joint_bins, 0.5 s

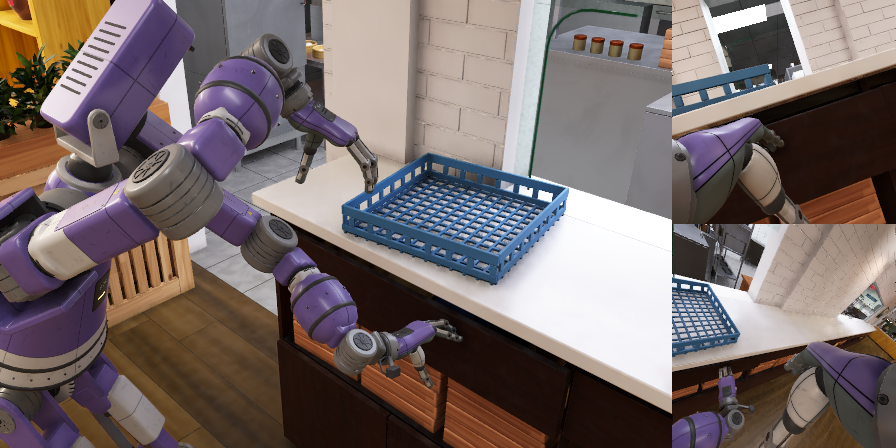R joints 141 12 -78 91 -99 100 -103, 481 55 537, 0 0 -100, 100 0 0, 96, tips 15 -12 123, 21 106 124, 4 106 125, -13 107 122. L joints 76 10 -85 48 -14 -78 131, 680 172 81, 57 25 -78, -44 -71 -55, 96, tips 15 11 123, 21 -104 125, 4 -106 125, -13 -105 122. Torso joints 455. Camera 663 -921 991, -16 86 -48, 98 17 -2

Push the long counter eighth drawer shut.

128 128 128 127 128 128 128 255 128 128 128 128 128 128 128 128 128 128 128 128 133 128 121 115 135 140 132 255 128 128 128 128 128 128 128 129 128 128 133 129 128
